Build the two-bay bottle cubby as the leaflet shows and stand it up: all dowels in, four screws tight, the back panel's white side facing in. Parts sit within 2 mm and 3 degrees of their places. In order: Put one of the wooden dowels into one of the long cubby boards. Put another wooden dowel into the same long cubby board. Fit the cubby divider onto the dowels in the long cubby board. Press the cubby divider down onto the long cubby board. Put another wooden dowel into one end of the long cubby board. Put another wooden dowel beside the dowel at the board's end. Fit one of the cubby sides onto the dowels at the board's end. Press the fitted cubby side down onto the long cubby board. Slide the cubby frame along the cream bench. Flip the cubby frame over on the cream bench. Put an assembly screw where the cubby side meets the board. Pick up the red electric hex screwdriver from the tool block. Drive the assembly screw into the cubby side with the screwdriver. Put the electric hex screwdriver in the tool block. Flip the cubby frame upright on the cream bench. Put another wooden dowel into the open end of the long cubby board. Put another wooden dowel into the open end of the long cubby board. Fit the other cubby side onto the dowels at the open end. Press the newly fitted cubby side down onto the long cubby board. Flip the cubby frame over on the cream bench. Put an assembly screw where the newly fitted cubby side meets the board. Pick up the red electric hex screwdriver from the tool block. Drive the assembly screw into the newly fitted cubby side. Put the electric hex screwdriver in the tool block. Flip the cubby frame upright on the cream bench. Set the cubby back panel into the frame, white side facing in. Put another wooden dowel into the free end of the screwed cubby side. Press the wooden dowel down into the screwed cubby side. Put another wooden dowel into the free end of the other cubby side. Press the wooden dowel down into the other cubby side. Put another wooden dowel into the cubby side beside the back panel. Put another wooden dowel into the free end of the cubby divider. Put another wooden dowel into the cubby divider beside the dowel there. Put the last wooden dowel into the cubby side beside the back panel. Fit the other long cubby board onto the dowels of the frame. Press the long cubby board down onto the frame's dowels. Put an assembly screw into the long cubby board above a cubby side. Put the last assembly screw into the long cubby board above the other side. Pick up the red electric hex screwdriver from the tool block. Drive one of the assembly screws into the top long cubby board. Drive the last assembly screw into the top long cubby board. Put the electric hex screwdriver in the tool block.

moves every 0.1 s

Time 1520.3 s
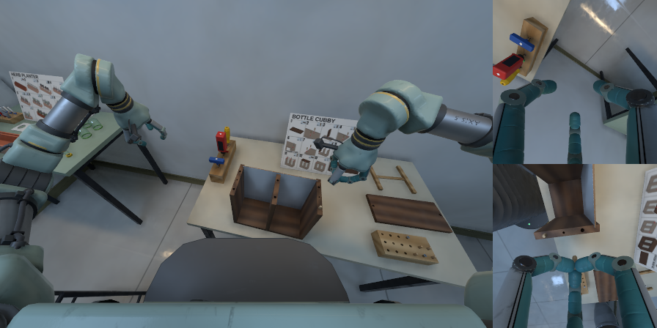C549 R567599325500600500578500563002t500491632i508505632m492505632e630547289 L416593371500595530439524424060t500538647i533481647m467481647e382569301 E500549

R445492515500486500500
R448493515500486500500
R449495514500487500500
R448496515501486501500
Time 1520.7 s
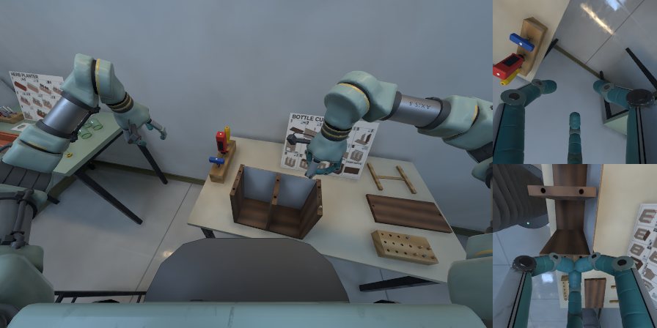C549 R551597331500600500568500574002t500491632i508505632m492505632e617545303 L416593371500595530439524424060t500538647i533481647m467481647e382569300 E500549

R447497515501486501500
R447497515501486501500
R449498514500486500500
R451499514500487500500
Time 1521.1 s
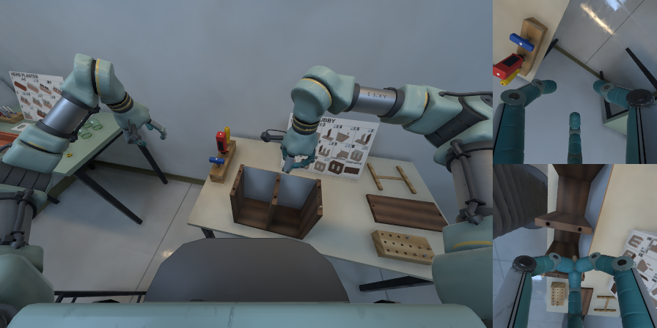C549 R534597336500600500556500583002t500491632i508505632m492505632e603543314 L416593371500595531439524424060t500538647i533481647m467481647e382569300 E500549

R451501514500487500500
R450503515501487500500
R450505515501486501500e451502520
R452506514501487501500e450505518
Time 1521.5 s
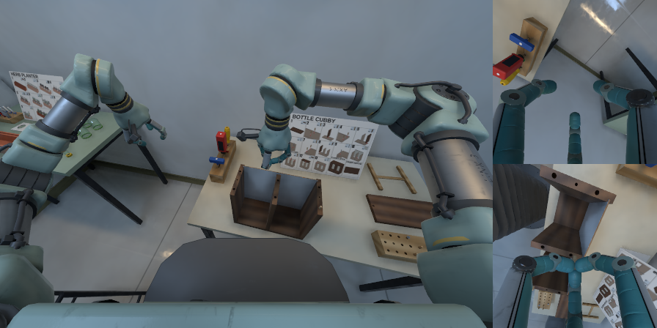C549 R518598341500600500543500590002t500491632i508505632m492505632e588542322 L416593371500595531439524424060t500538647i533481647m467481647e382569300 E500549

R455508513500488501500e453507515
R457509512501488500500e456506512
R460512511501489500500e458509510
R462516510501489500500e460510508
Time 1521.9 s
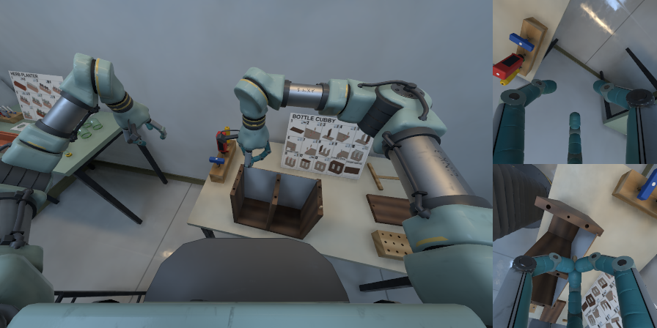C549 R505601345500600500531500595002t500491632i508505632m492505632e574543326 L416593371500595531439524424060t500538647i533481647m467481647e382569300 E500549

R467521509500490501500
R472526508500492501500
R481524505500494501500
R490516502
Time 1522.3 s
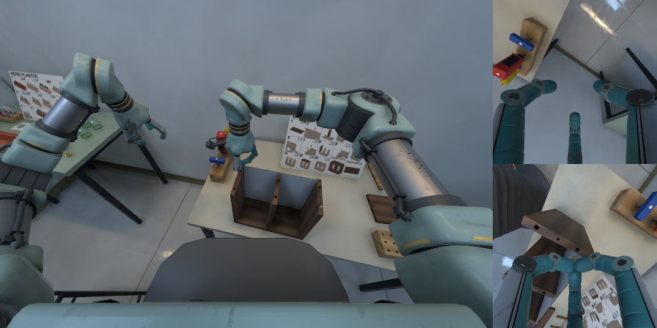C549 R496609348500600499523501597002t500491632i508505632m492505632e565548328 L417593371500595531439524424060t500538647i533481647m467481647e382568300 E500549

hold
R500501499
R501499499501500500500
hold
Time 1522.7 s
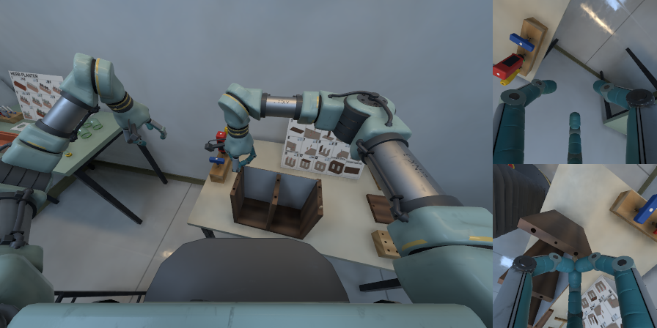C549 R495610348500600500522500598002t500491632i508505632m492505632e563549328 L417593371500595531439524425060t500538647i533481647m467481647e382568300 E500549

hold
R501504500
R501509501
R502511501
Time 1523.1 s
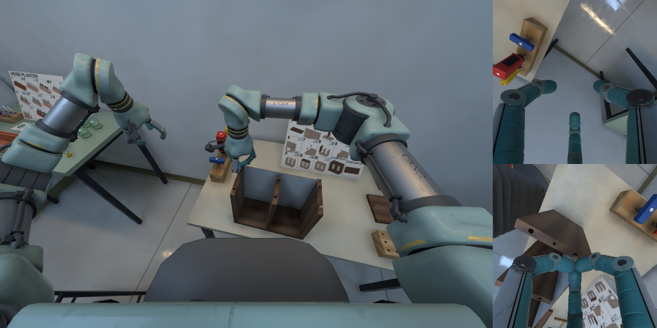C549 R495612349500600500522500598002t500491632i508505632m492505632e563550328 L417593371500595531439524424060t500538647i533481647m467481647e382569300 E500549

R502509500
R501505499
R500503498
R500501498
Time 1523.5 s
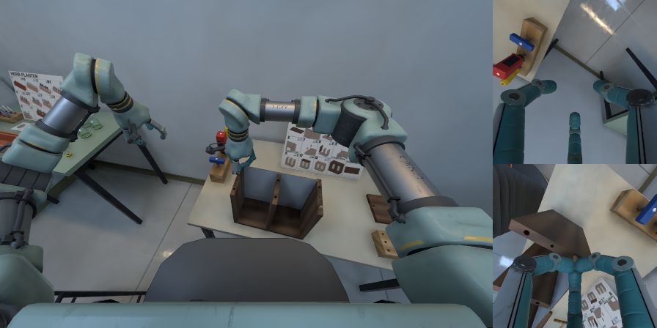C549 R495614349500600500522500598002t500491632i508505632m492505632e563551328 L417593371500595531439524424060t500538647i533481647m467481647e382569300 E500549

R501503499i473485469m526484469
R502509499
R502516499500500499500
R502523499
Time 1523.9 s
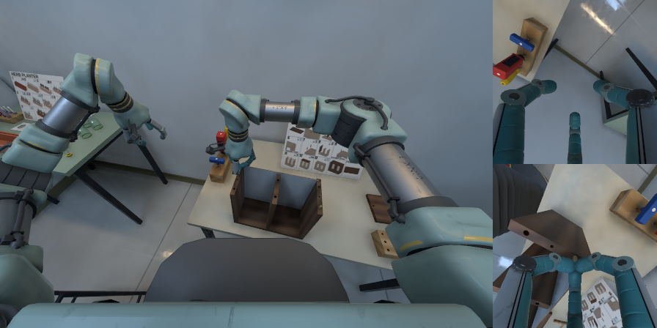C549 R495614350500600501522499598002t500491631i508505632m492505632e563552329 L416593371500595531439524425060t500538647i533481647m467481647e382569301 E500549

R502530499
R502534499
R502534499i474484472
R502530499i476485476m529485471
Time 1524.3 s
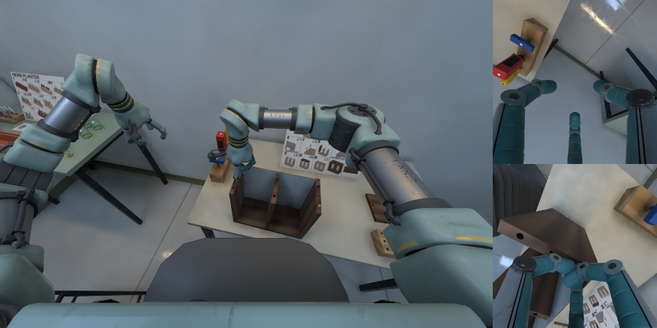C549 R495620350500600501522499597004t500493628i488494611m498509628e562555329 L416593372500595531439524425060t500538647i533481647m467481647e382569302 E500549

Rt500519485i493494498m524483473
Rt500516489i503502513m516479479
Rt500517490i505504519m508481487
Rt500518489i504504515m508480486
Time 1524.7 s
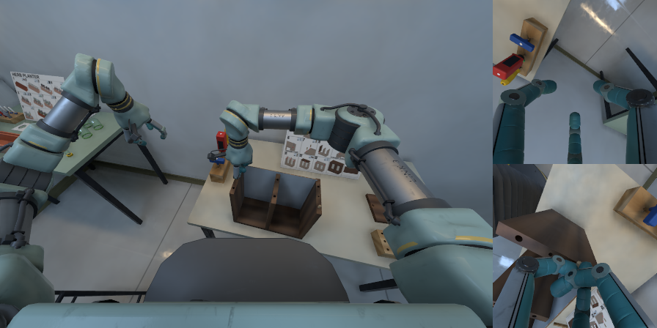C549 R495621350500600501522499597011t500497628i482488609m513508623e562556329 L416593372500595531439524425060t500538647i533481647m467481647e382569302 E500549

Rt500518487i502503510m508480484
Rt500519486i501502507m508480483 L502498501499500499500
Rt500519485i501502506m508480483 L507491498499502496500
Rt500519485 L514484496498505491500e498489501
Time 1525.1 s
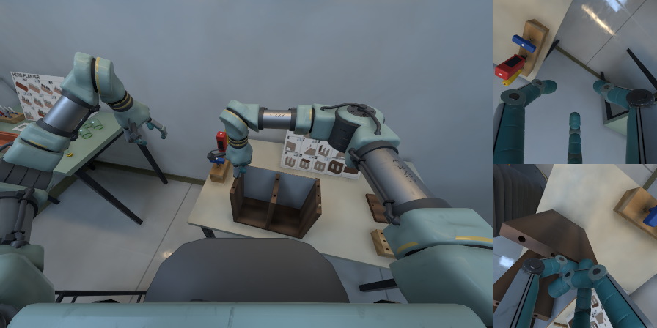C549 R495620350500600500522500598013t500500629i479486608m518505620e562555330 L417592372502595530439525425060t500538647i533481647m467481647e382569303 E500549

Rt500519485i502503508m506481486 L520483494497507487500e497491499
L522487494496509484500e497495498
R502514502t500518484i502503508 L524496494496510482500e500504499
L524503495496511481500e502515498
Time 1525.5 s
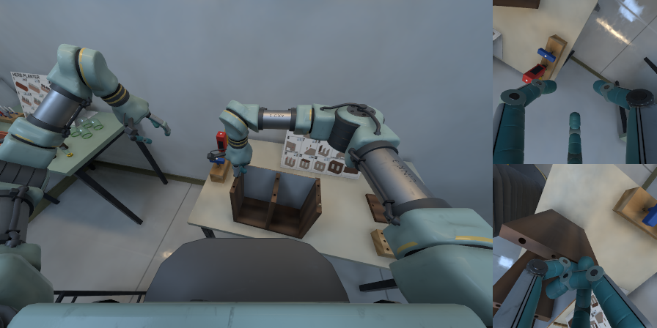C549 R495620350500600501522499597019t500504628i477485608m520502619e562555329 L425588369521595525437533430060t500538647i533481647m467481647e382567302 E500549

Rt500516485m503484488 L523510496496511480500
L523515496497511480500
Rt500515486 L522519497497511480500
L521522497498511480500
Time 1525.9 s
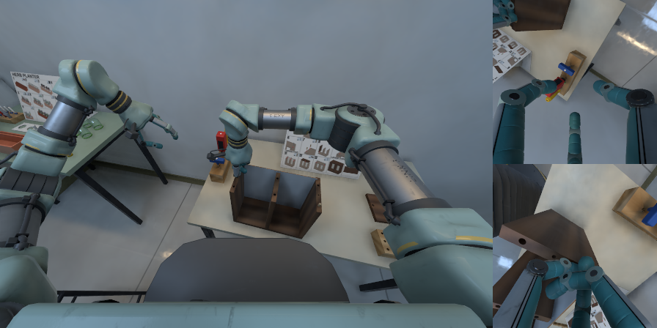C549 R495620350500600502522498597020t500505628i477485608m521503619e562555329 L432593368543588518437544436060t500538647i533481647m467481647e383574301 E500549

L520523497498511479500
L520524497498510479500
L519524497498510479500
L519524497498510480500
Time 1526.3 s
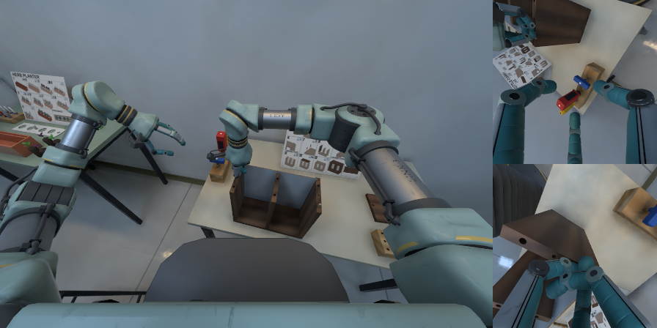C549 R495620350500600501522499597020t500505628i477485608m521503619e562555330 L439600366564577509441556442060t500538647i533481647m467481647e386584300 E500549

L519524497498510480500
L519524497498510479500
L519524496499510479500
L519523495499509479500
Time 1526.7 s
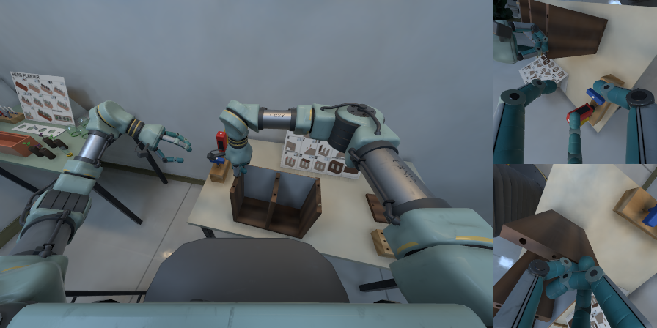C549 R495620350500600501522499597020t500505628i477485608m521503619e562555329 L445607365580560500449567447060t500538647i533481647m467481647e390592299 E500549

L520521495499509479500
L521519494499509478500
L522516493499509478500
L524514493500508479500
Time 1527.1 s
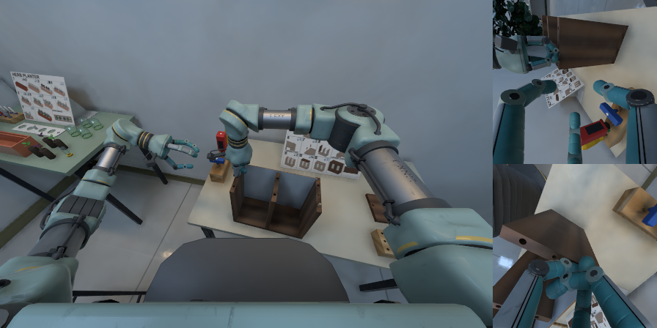C549 R495620350500600501522499597021t500506628i477485608m521503619e562555329 L452612362591540491461577450060t500538647i533481647m467481647e395598298 E500549

L527510491500508480500
L531506490500507481500
L533501490500506483500
L532498490500505486500
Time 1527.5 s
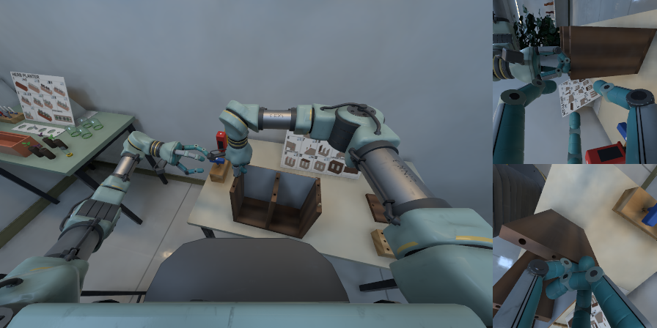C549 R495620350500600502522498597020t500505627i477485608m521503619e562555329 L461614359596521484474584453060t500538647i533481647m467481647e401604298 E500549

L523497493500503490500
hold
L505498499
hold
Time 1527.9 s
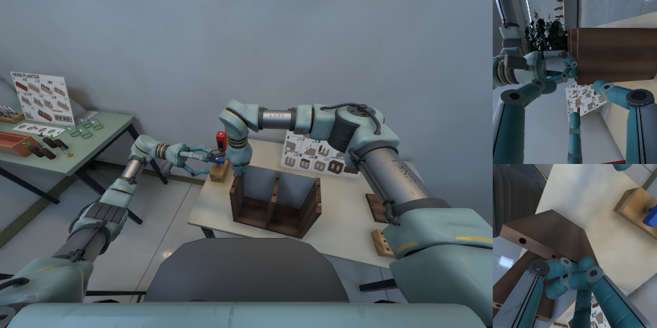C549 R495620350500600501522499597021t500505628i477485608m521503619e562555329 L465613357597514482479586453060t500538647i533481647m467481647e405608298 E500549

hold
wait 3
L501500501
L502501502
hold
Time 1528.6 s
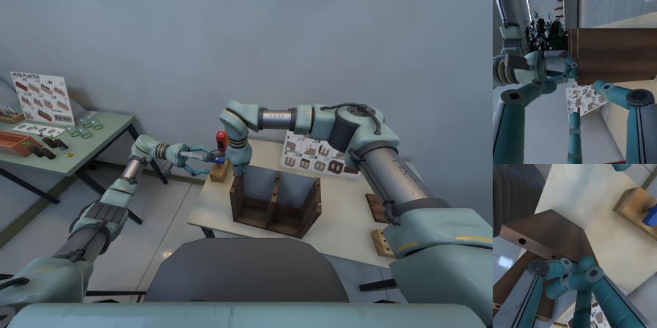C549 R495620350500600501522499597021t500506627i477485608m521503619e562555329 L465613357597514482479586453060t500538647i533481647m467481647e405608298 E500549

hold
hold
hold
R502511502t500513488i505504509m501484491
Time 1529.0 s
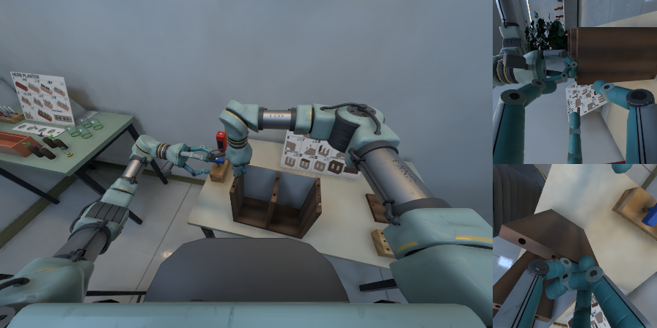C549 R495620350500600501522499597021t500505628i477485608m521503619e562555329 L466613357597514482479586453060t500538647i533481647m467481647e405607298 E500549

R502509502t500510491i508506512m498486495
R502507503t500507494i511508515m494488500
R502505502t500504497i514510517m490491503
R502504502t500501500i517511519m487493507
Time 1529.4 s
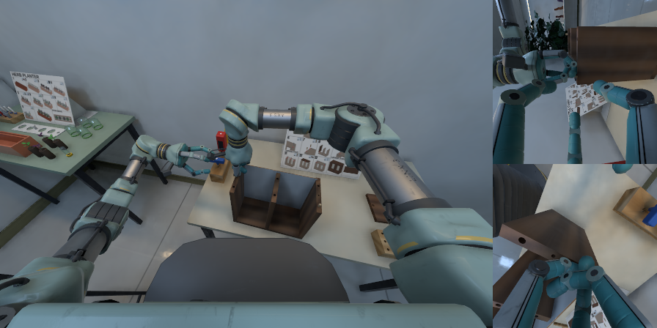C549 R495620350500600501522499597019t500505628i478485609m521503620e562555329 L466613357597514482479586453060t500538647i533481647m467481647e405607298 E500549

R502503501t500491504i526517523m476499512
R502502501
Rm479498509
R503504499
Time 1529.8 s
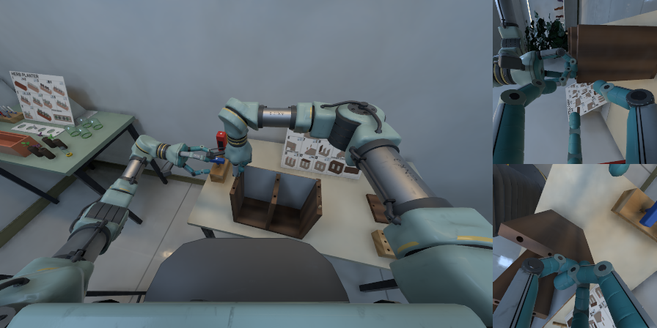C549 R495619350500600501522499598006t500496632i487489615m510508627e562554329 L466613357597514482479586453060t500538647i533481647m467481647e406608297 E500549

hold
hold
hold
Rt500501499
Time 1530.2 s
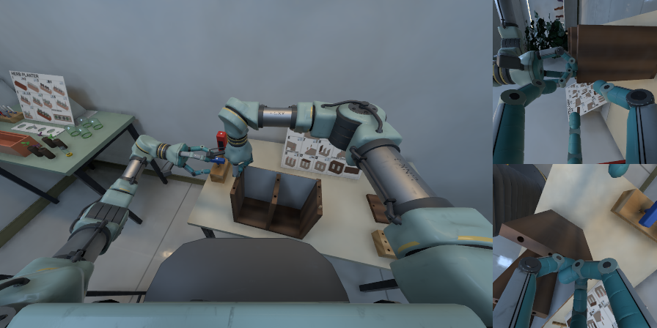C549 R495619350500600501522498598000t500494634i493491619m503507630e562554328 L466613357597514482479586453060t500538647i533481647m467481647e406608297 E500549

Rm494495502
Rm495495502
hold
hold
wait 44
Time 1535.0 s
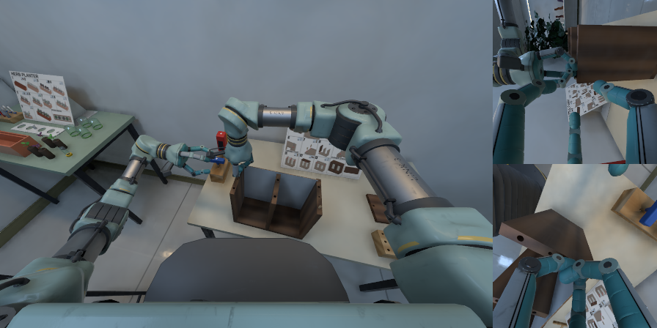C549 R495619350501600501522499598000t500494634i493492619m502507630e562554328 L466613357597514482479586453060t500538647i533481647m467481647e406608297 E500549

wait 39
R504505499t500502498i510510513
R503504499
R503502499
R503501499
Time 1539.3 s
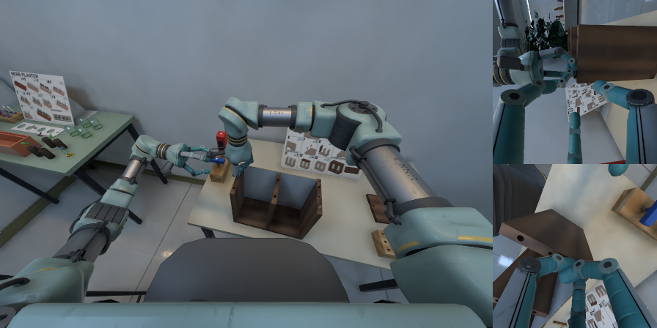C549 R495619350501600501522499598000t500494634i493492619m502507631e562554328 L466613357597514482479586453060t500538647i533481647m467481647e406608297 E500549

R503499499
R502497499t500502498m496496501 L501498499
R502493499
R501489499t500502498i510509512
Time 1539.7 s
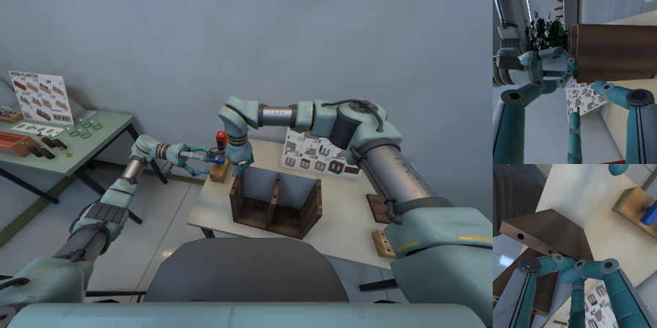C549 R495618349501600501522499598000t500494635i493493621m499506632e562553328 L466613356597514482479586453060t500538647i533481647m467481647e405608296 E500549

R501484498e500495500
R501482498m499498499
R501480498t500500497i512509511m497499499
R501480499
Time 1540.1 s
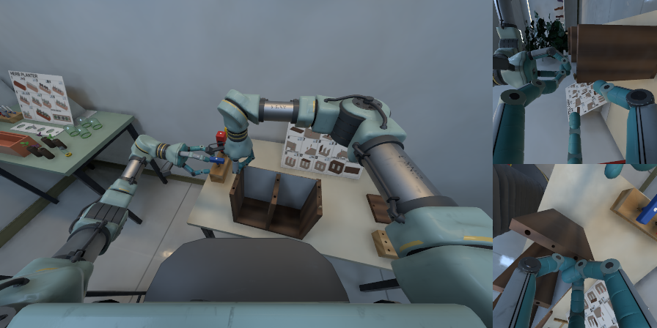C549 R495613349501600500522499598000t500493635i494495621m497507633e562551328 L466613356597514482479586453060t500538647i533481647m467481647e405608296 E500549

R501483499t500491497i520513511m490503499
R501486499t500485498i525516511m485505500
Rt500487498
R501494499i513508504m491502500
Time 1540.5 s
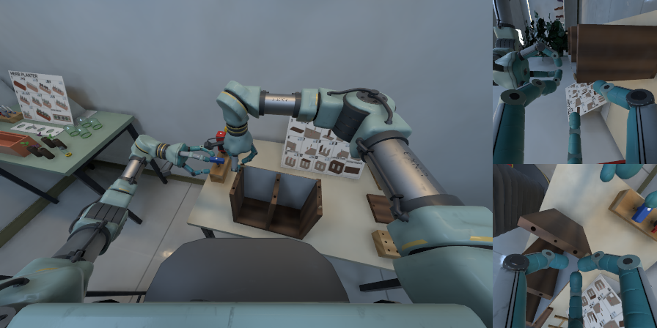C549 R495609349501600500522499598021t500480633i515508632m484511633e562547328 L466613356597514482479586453060t500538647i533481647m467481647e405608296 E500549

Rm496501500
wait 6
R502499498
R503499498
hold
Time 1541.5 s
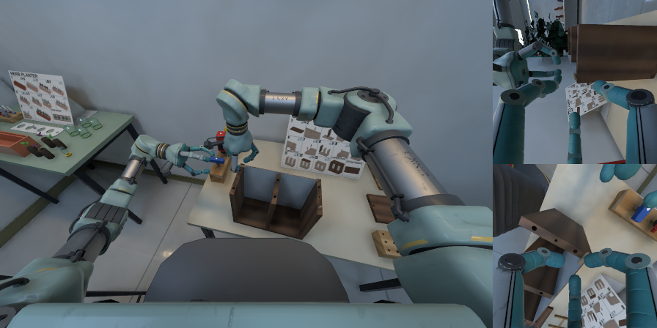C549 R495608349501600500522499598030t500477633i520511633m480511633e562547328 L466613356597514482479586453060t500538647i533481647m467481647e405608296 E500549

R503499498
hold
hold
hold
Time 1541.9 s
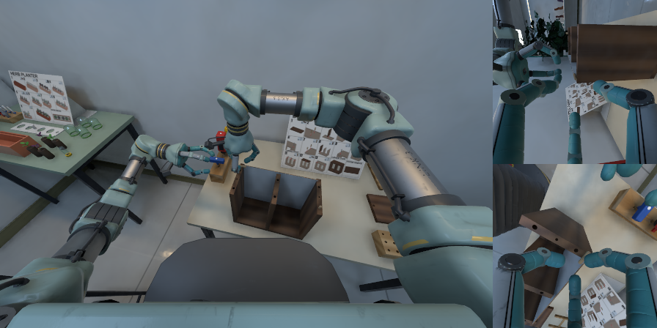C549 R496608349501600500522499598030t500477633i520511633m480512633e563547328 L466613356597514482479586453060t500538647i533481647m467481647e405608296 E500549

R504488497501502505500
R507477494503504510500
R513469491504507515500
R518469487505508517500
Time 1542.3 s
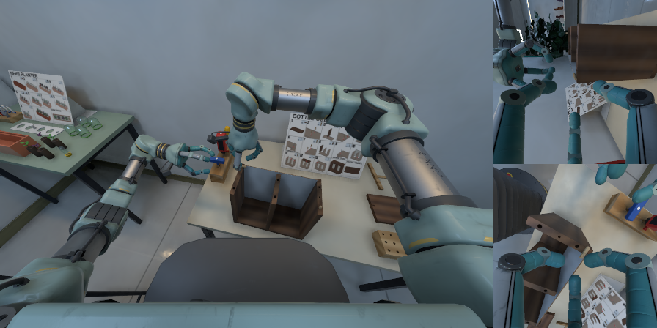C549 R498602348491599504527499596030t500477633i520511633m480512633e569547327 L466613356597514482479586453060t500538647i533481647m467481647e405608296 E500549

R523474484505509519500
R525480481505509520500
R527485479504509521500e560532479
R529490478504509521500 Le505498504
